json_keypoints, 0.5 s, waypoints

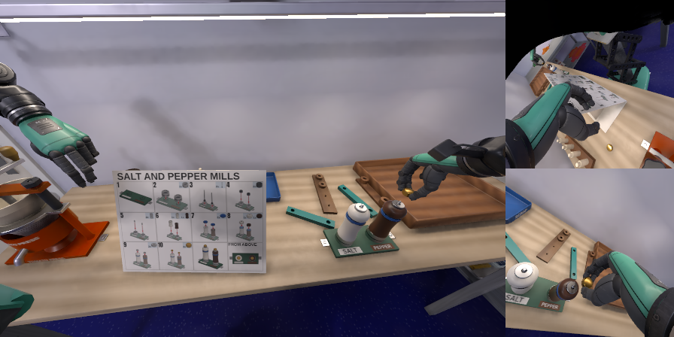R 507 -296 200, 1 -1 -100, 99 13 1, 16, tips 15 30 124, 24 60 125, 6 61 125, -10 43 56, -22 42 51. L 326 489 261, 0 0 -100, 22 98 0, 33, tips 15 -23 124, 24 -71 125, 6 -71 125, -10 -40 66, -22 -39 60. Base. Camera 122 20 509, 78 19 -60, 22 -98 -2
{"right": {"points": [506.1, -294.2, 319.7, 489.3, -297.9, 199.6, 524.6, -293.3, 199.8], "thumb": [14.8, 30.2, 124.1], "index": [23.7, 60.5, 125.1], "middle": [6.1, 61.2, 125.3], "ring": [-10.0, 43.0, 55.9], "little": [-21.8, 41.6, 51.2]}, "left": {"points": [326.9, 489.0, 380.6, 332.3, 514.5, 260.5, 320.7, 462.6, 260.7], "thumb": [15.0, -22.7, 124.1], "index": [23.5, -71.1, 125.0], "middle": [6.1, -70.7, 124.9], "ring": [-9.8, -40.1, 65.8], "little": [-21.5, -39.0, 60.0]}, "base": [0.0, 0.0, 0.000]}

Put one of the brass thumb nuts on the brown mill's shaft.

{"right": {"points": [499.1, -301.2, 319.8, 488.8, -304.2, 199.9, 509.4, -301.5, 199.8], "thumb": [15.9, 45.0, 120.0], "index": [22.4, 53.5, 123.0], "middle": [5.5, 53.2, 121.4], "ring": [-10.1, 43.3, 55.6], "little": [-21.4, 41.6, 51.2]}, "left": {"points": [340.2, 508.3, 367.1, 345.6, 534.0, 247.0, 333.9, 482.0, 247.2], "thumb": [15.1, -22.6, 124.1], "index": [23.3, -70.8, 125.6], "middle": [6.3, -70.8, 125.6], "ring": [-9.8, -40.1, 65.6], "little": [-21.2, -39.0, 60.1]}, "base": [-0.1, 0.0, 0.000]}
